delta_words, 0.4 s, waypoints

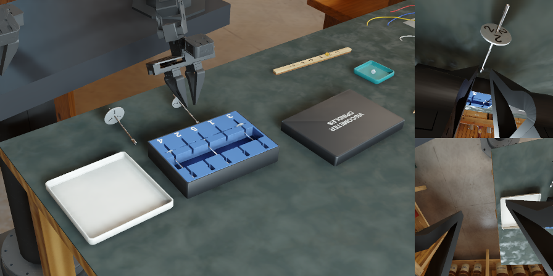R -355 510 845, -5 100 -2, 73 5 68, 66. L -16 700 1077, 24 91 -35, 83 0 56, 19. Camera 744, 2 60 80, 100 -3 0

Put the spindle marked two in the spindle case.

R right 0 tipaway 0 L left 2 down 25 away 2 tipaway 0 close 6
